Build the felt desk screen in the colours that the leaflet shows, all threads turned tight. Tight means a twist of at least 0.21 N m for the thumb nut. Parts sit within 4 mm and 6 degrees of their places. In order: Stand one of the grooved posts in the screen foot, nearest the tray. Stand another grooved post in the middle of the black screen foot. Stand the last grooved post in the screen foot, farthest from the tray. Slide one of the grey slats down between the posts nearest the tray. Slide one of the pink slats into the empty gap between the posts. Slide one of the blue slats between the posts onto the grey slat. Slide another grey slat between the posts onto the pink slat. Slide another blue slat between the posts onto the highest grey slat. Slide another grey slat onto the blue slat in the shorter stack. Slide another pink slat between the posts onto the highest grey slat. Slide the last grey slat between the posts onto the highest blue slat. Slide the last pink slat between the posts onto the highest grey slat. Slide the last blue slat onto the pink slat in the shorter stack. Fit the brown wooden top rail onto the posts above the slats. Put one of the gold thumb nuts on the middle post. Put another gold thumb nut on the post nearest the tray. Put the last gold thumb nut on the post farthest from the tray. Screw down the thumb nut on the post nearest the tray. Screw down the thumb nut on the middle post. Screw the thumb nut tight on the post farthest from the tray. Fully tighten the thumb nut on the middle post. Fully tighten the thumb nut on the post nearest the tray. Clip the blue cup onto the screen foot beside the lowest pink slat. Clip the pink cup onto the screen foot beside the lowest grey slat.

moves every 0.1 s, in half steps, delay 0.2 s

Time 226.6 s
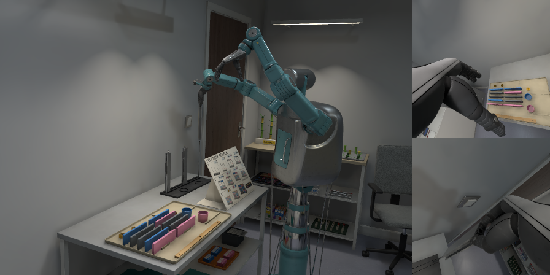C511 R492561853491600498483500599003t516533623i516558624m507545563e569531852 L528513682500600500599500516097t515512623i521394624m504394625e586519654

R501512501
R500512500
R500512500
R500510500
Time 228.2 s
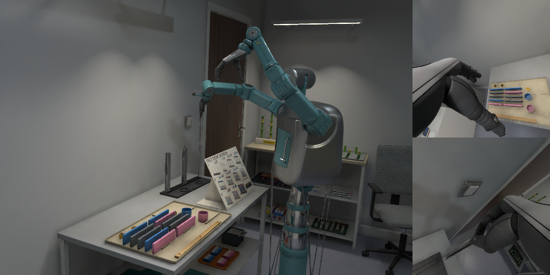C511 R494587853489599501506500600003t516534623i516558625m507545563e566540854 L528513682500600500599500516097t515512623i521394624m504394625e586519653

R500610497500544500500
R501608499500544500500
R500598500500538500500
R499582499500530500500
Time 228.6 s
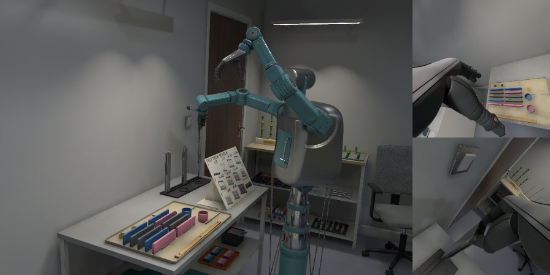C511 R494611853490599504538500592003t516534623i516558625m507545563e558550847 L528513682500600500599500516097t515512623i521394624m504394625e586519654

R500562500500518500500
R500544500
R500532500
R500524500
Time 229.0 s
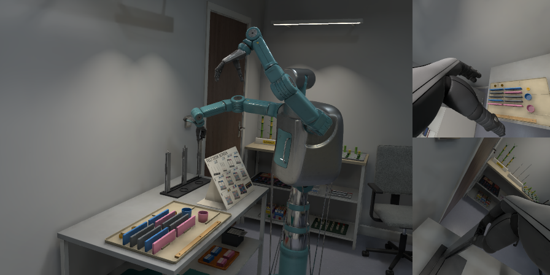C511 R494625853491599506551500586003t516534623i516558625m507545563e553558842 L528513682500600500599500516097t515512623i521394624m504394625e586519654

R500512500
hold
hold
hold
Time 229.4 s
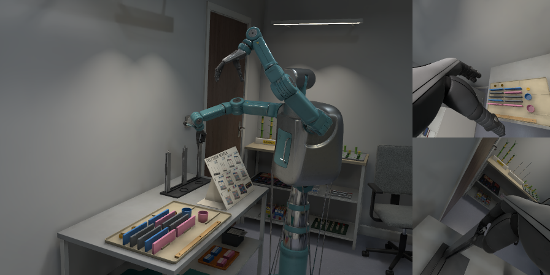C511 R494628853490599506551500586003t516534623i516558624m507545563e553560842 L528513682500600500599500516097t515512623i521394624m504394625e586519654

R500502500t502514496i502486495
Rt501500500i500499500
Rt500499500i500501500
Rt500498500i500502500
Rt500498500i500502500
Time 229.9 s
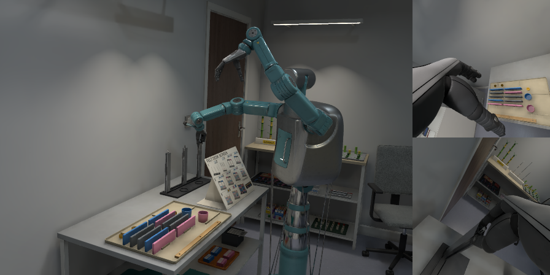C511 R494628853490599506551500586004t516533623i516559625m507545563e553560842 L528513682500600500599500516097t515512623i521394624m504394625e586519654

Rt500497500i500503500
Rt500489500i499511500m500500502
Rt500481500i499520500m500499507
Rt500474501i499528500m500500505
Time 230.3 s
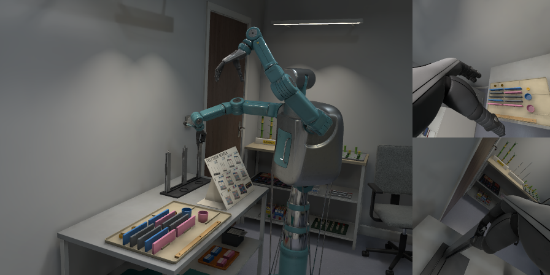C511 R494628853491599506551500586006t516532623i517560624m507545563e553560842 L528513682500600500599500516097t515512623i521394624m504394625e586519654

Rt500473501i499520500m499500506
Rt500473500i499506500m499500505
Rt500474500i500497501m500499505
Rt500495500i500495501
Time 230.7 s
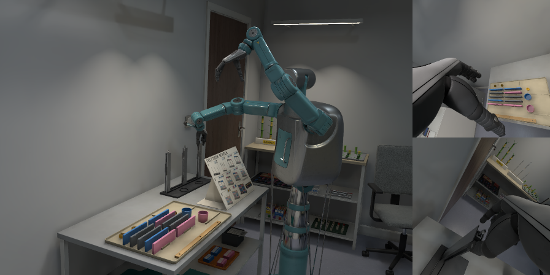C511 R494628853490599505551500586040t515510624i515586625m506544571e553560842 L529513683500600500599500516097t515512623i521394624m504394625e586519654

Rt500509501
Rt500512501m500500501
Rt500509501
hold
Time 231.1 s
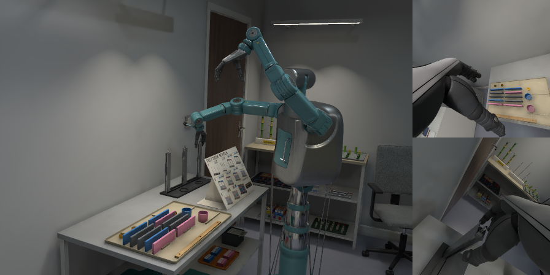C511 R494628853491599506551500586039t515508624i515581626m507543574e553560842 L528513682500600500599500516097t515512623i521394624m504394625e586519654

Rt500502500
hold
hold
R500494500e499492499
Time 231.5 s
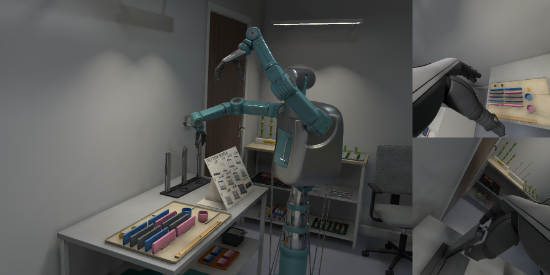C511 R494628853491599506551500586035t515512624i515581626m506543574e553560842 L528513682500600500599500516097t515512623i521394624m504394625e586519654

R501486499e501486501
R503470497e506478506
R504452499
R506442497
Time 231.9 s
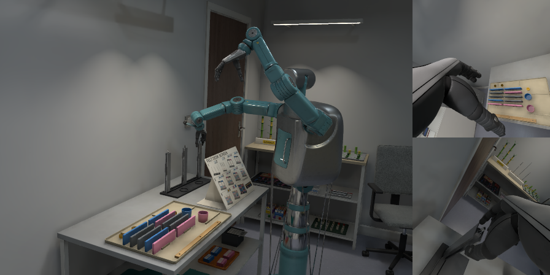C511 R494624853490599506551500586035t515512624i515581626m506543574e554557842 L528513682500600500599500516097t515512623i521394624m504394625e586519654

R506438497
R504446499
R501462499
R500478500
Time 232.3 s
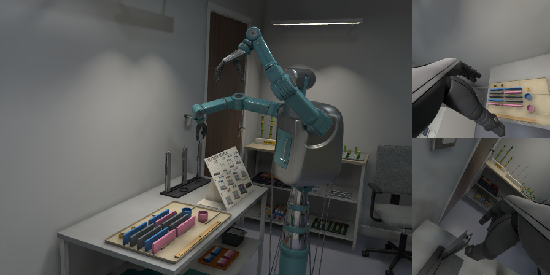C511 R495612852490599506551500586035t515512624i515581626m506543574e556552844 L528513682500600500599500516097t515512623i521394624m504394625e586519654

hold
hold
hold
B501502500
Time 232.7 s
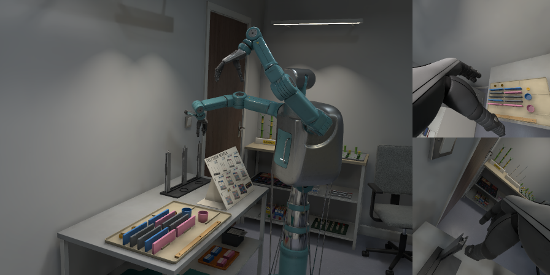C511 R495610852490599506551500586035t515512624i515581626m506543574e556551845 L528513682500600500599500516097t515512623i521394624m504394625e586519654

B505506500
B510513500
B514520500
B519527499
B524532499
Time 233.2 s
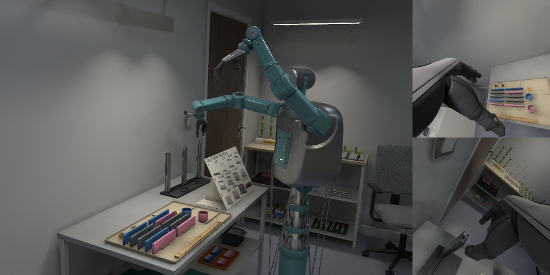C511 R492610847490599505551500586035t515512624i515581626m506543574e553551839 L525513677500600500599500516097t515512623i521394624m504394625e583519648

B527538500
B530542500
B534546499
B537550499
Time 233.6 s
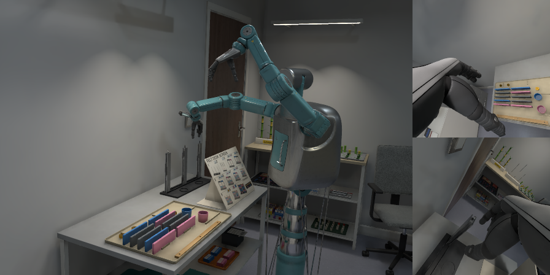C511 R485610832490599505551500586035t515512624i515581626m506543574e544551821 L518513662500600500599500516097t515512623i521394624m504394625e574519630

B538553499
B539555499
B540555499
B541555500
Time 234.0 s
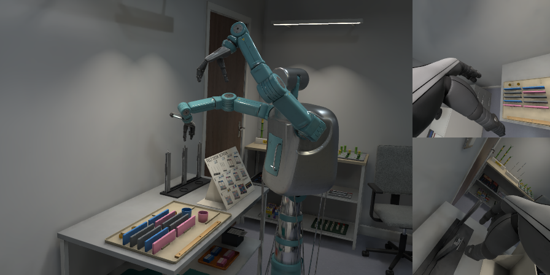C511 R471610803491599506552500586035t515512624i515581626m506543574e532551795 L503513633500600500599500516097t515512623i521394624m504394625e561519604

B540555500
B539554499
B537551499
B535548499
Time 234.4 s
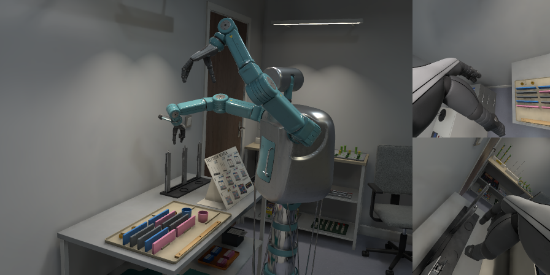C511 R459610780491599506552500586035t515512624i515581626m506543574e518551769 L491513610500600500599500516097t515512623i521394624m504394625e547519578

B532544499
B529540500
B525535500
B521529500
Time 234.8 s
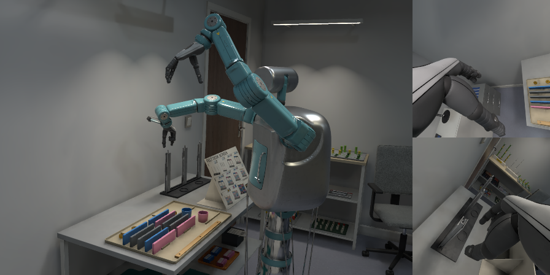C511 R447610757491599506552500585035t515512624i515581626m506543574e507551747 L479513587500600500599500516097t515512623i521394624m504394625e536519556

B517523499
B512517499
B507510500
hold
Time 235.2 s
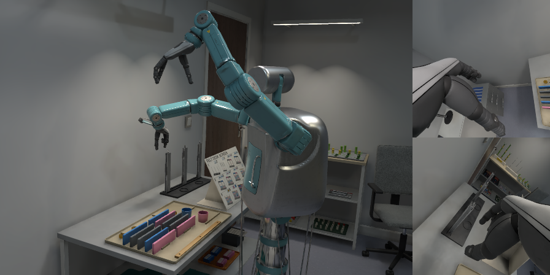C511 R441610744491599506552500585035t515512624i515581626m506543574e501551735 L472513574500600500599500515097t515512623i521394624m504394625e530519544

hold
hold
hold
hold
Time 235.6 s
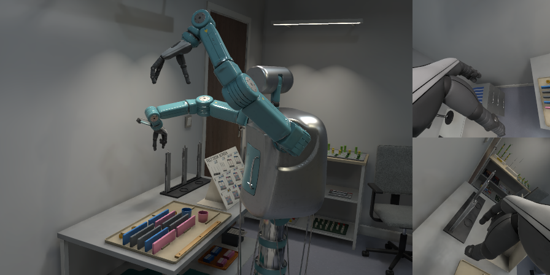C511 R440610742491599506552500585035t515512624i515581626m506543574e501551734 L472513572500600500599500515097t515512623i521394624m504394625e529519543

hold
hold
hold
Rt500499500i500502500m500500501
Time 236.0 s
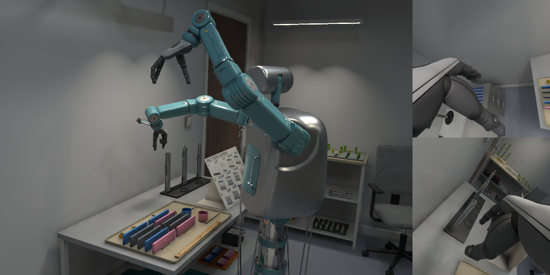C511 R440610742491599506552500585035t515512624i515581626m506543574e501551734 L471513572500600500599500516097t515512623i521394624m504394625e529519543

Rt500493501i501508501m499501513
Rt500485501i504517501m498516536
Rt500480499i505518499m498547547
Rt500482498i505516498m499559537
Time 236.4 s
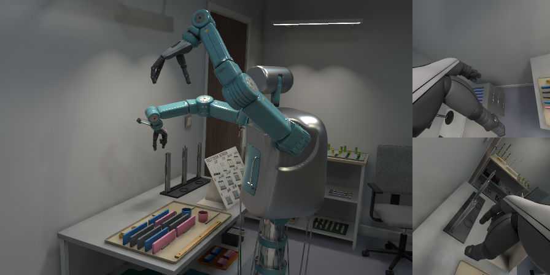C511 R440610742491599506552500585041t515509625i515586626m506543582e500551734 L471513572500600500599500516097t515512623i521394624m504394625e529519543

Rm500548516
Rm500524502
Rm500509499
hold
